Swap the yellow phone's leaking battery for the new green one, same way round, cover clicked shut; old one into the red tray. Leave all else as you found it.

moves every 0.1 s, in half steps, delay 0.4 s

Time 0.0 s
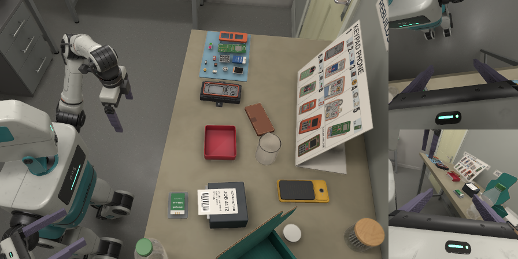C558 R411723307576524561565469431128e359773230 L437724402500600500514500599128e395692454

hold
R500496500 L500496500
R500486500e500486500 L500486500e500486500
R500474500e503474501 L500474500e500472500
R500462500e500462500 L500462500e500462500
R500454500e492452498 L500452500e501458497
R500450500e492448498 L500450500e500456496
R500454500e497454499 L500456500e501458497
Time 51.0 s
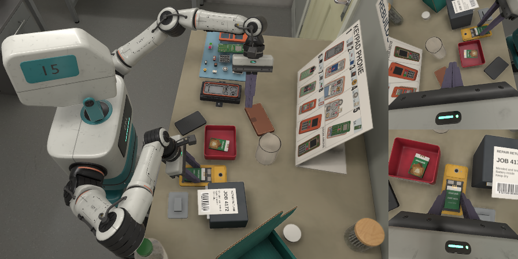C558 R498758360542591499498500400045e457676289 L545724408497585447400501507000e479684472

R499516498
hold
hold
R499510498
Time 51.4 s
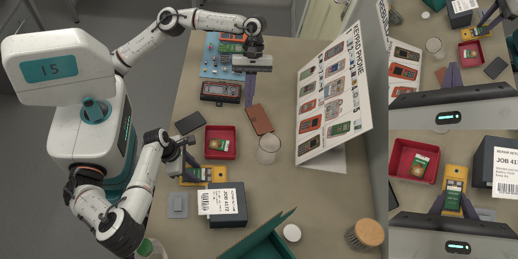C558 R499758360543590499498500400045e457676289 L544724408497584447400501507000e479684472

R499508498499500503510
R499506498
hold
hold
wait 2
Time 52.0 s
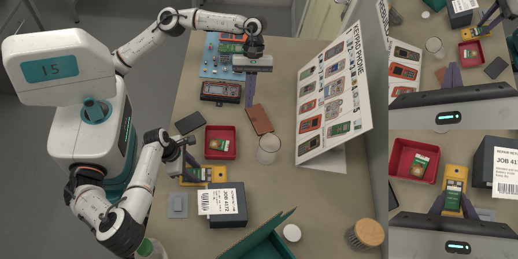C558 R499758360543590499498500400045e457676289 L545724408497584447400501507000e479684472

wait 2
R500494500
R500486500498500501460
R500486500500500500460
R499492498500500500460
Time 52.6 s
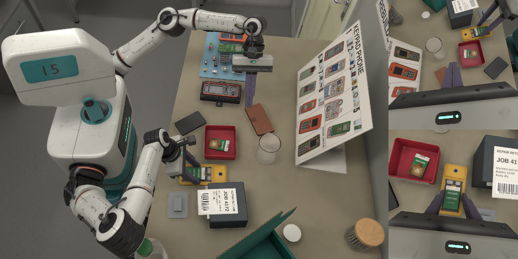C558 R498758360542591499498500400055e457676289 L545724408497584447400501507000e479684472

hold
R500500500500500500477
R501500502
hold
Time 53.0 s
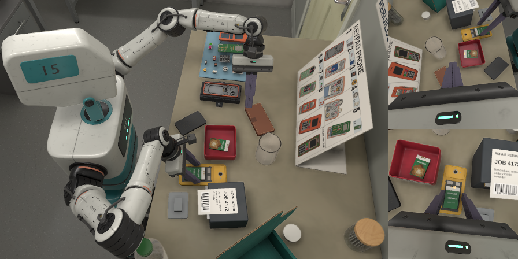C558 R498756360542591499498500400047e456676289 L545724408497584447400501507000e479684472

R501500502
R502500503
R503502505
R503506505
R501514502
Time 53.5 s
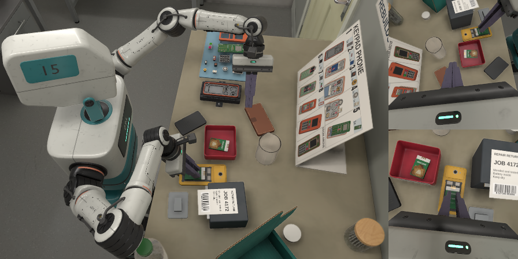C558 R499756360542591499498500400015e456676289 L545724408497584447400501507000e479684472

R500522500
R500526500
R499534498
R499534498
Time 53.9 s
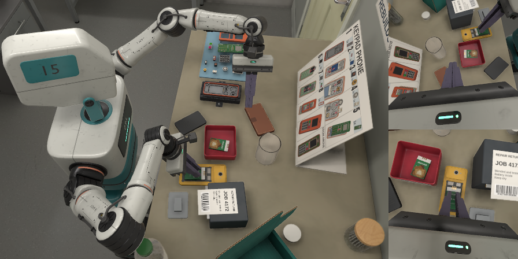C558 R499756361542591499498500400013e457676290 L545724408497585447400501507000e479684472

hold
R499536498
hold
R499532498
